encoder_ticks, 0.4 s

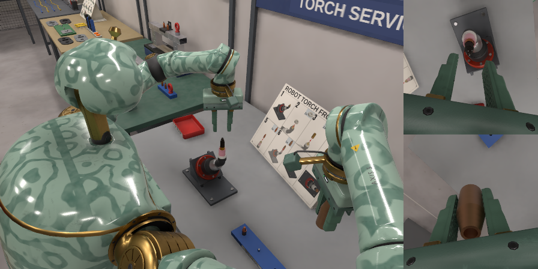R joints 147 63 -115 115 -105 123 -144, 395 -312 1159, 0 1 -100, 50 87 1, 29. L joints 108 27 -76 103 154 -136 -172, 438 94 1128, 0 0 -100, -85 53 1, 32. Torso joints 312. Base. Camera 5 -498 1626, 42 69 -58, 84 -54 -3
3723,2766,739,3351,850,3444,412,29,3278,2354,1189,3214,3802,506,88,32,312,0,0,2048

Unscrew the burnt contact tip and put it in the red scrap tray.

3724,2766,739,3351,850,3445,411,19,3267,2348,1195,3214,3794,501,91,32,312,0,0,2048
